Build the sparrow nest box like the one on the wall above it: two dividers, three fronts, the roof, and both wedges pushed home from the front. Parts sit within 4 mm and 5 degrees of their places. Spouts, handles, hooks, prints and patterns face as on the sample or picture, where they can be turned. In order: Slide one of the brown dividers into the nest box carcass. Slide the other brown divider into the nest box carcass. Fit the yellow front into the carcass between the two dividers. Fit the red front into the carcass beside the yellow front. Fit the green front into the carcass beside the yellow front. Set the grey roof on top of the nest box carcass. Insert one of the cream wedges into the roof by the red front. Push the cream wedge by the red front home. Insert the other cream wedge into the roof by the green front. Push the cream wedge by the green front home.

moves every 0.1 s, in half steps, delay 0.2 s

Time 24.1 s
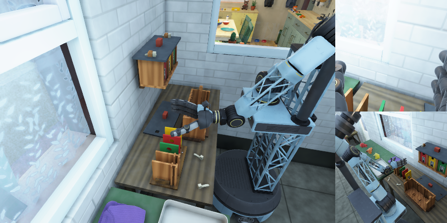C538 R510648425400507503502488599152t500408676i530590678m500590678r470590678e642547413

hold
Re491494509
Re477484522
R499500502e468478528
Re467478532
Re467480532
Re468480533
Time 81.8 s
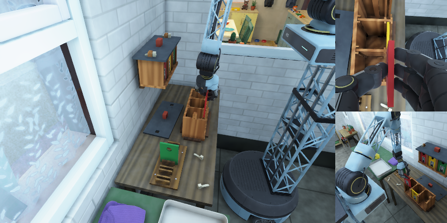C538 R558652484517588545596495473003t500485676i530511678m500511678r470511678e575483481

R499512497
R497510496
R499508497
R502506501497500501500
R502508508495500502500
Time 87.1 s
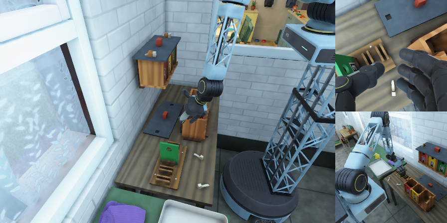C538 R523668446468589532567497575021t500477676i530521679m500521679r470521678e574498451

R446512441499462502500
R445528442499462502500e496538477
R450544445499464502500e494552474
R462546457501472503500e492554482
R474538472498482504500e492544489
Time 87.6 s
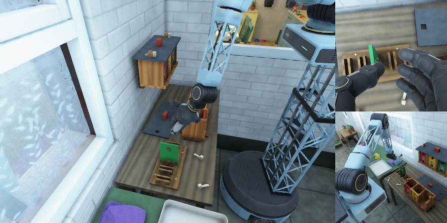C538 R508672429458589519536497593021t500477676i530521679m500521679r470521678e573507446

R486522488
R496508498499498502500
R499500502
hold
R499502502
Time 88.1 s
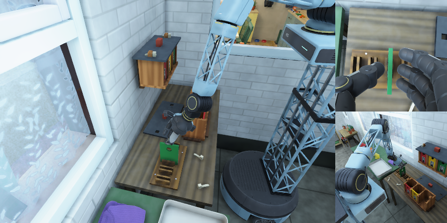C538 R503679424455588514526498597021t500477676i530521679m500521679r470521678e573513444

R502518501
R502536501
R500550500
R497554501
R499550502
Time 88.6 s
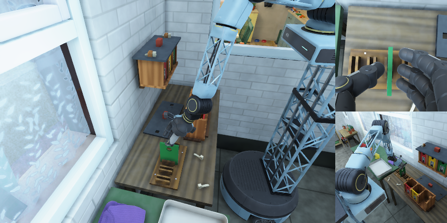C538 R503684424455588514526498597021t500477676i530521679m500521679r470521678e571519444

R500540500
R500522500
hold
hold
hold
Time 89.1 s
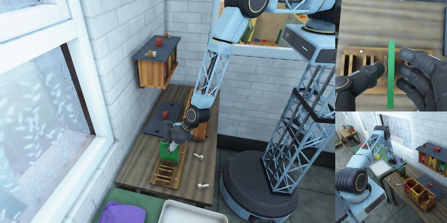C538 R503695424455588514526498597021t500477676i530521679m500521679r470521678e570528443

Rt500502500i500497500m500497500r500498500
Rt500505500i500494500m500494500r500495500
Rt500505500m500494500r500495500
Rt500505500i500494499m500493499r500495500
Rt500505500i500494499m500493499r500495500
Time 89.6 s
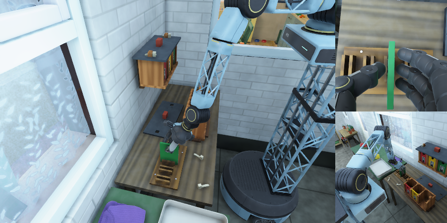C538 R503694424455588514526498597013t500480676i530517679m500517679r470518678e570527443

Rt500505500i500494500m500494500r500495500
Rt500501500i500495500m500499500r500494500
Rt500501500i500499500m500499500r500499500
Rt500511495i500496497m500494497r500495497
Rt500522490i500491495m500488495r500490495
R500496500t500529485i500486494m500484493r500486494
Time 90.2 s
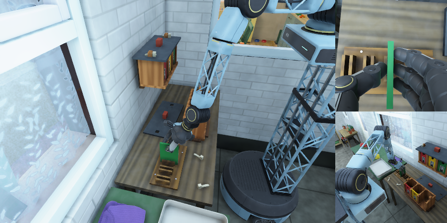C538 R503694424455588514526498597006t500482677i530512679m500512679r470513679e570527443

R500476500i500486494r500486494
R500450500
R500422500t500526486
R502404501
R502394501e518404512
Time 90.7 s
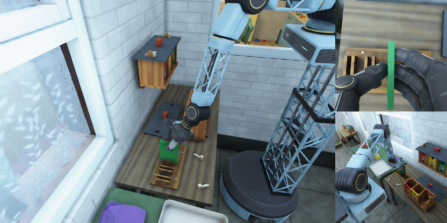C538 R503687424455588514526498597002t500485675i530511678m500511678r470512678e571519444

R502390501e522404514
R500390500e523408520
R501390503501502498500e525410525
R505392507499514497500
R511398517498526499500
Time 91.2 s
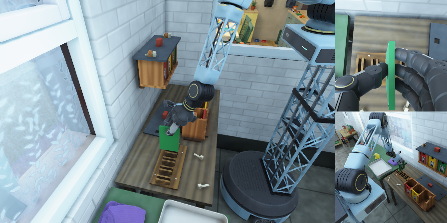C538 R503659424454588514526498597002t500485675i530511678m500511678r470512678e577494449

R525426539494532506500
R535458556492532514500
R540484565491528516500e524464493
R538496564491524516500e503480527
R539502567491522516500e486490554
